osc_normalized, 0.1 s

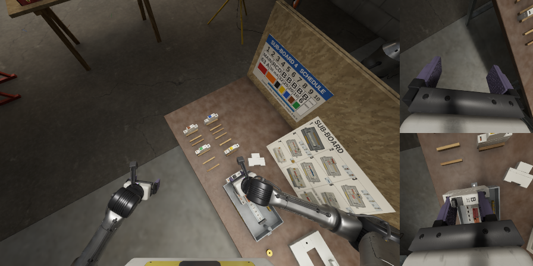R 279 -168 162, 32 19 -93, 50 -87 0, 45. L 264 234 174, 42 -6 -90, -13 -99 0, 94. Base. Head 0 69. Camera 216 0 891, 36 0 -93, 0 -100 0

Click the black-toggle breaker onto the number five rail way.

[-0.119, -0.096, -0.003, 0.000, 0.000, 0.000, 0.37, 0.000, 0.000, 0.000, 0.000, 0.000, 0.000, -1.00, 0.000, 0.000, 0.000, 0.000, 0.000]
